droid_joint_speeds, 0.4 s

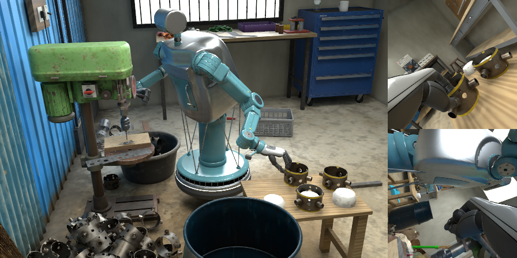R joints -31 43 24 118 -38 76 37, 312 -247 208, 47 72 -51, -29 67 68, 0, tips 13 49 121, 21 45 124, 3 50 126. L joints -22 12 47 105 -23 -89 103, 47 648 77, -30 32 -90, 64 -63 -44, 0, tips 15 -40 124, 21 -54 125, 4 -56 125. Torso joints 47. Base. Camera 1139 1700 897, -47 -79 -38, -85 52 -4

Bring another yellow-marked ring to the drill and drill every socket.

[0.00, 0.00, 0.00, 0.00, 0.00, 0.00, 0.00, 1.00, 0.000, 0.000, 0.000, 0.000, 0.000, 0.000, 0.000, 0.000, 0.000, -0.01, 0.00, 0.01, 0.04, 0.00, -0.02, -0.02, 1.00, 0.000, 0.000, 0.000, 0.000, 0.000, 0.000, 0.000, 0.000, 0.000, 0.000, 0.000, 0.000, 0.000]
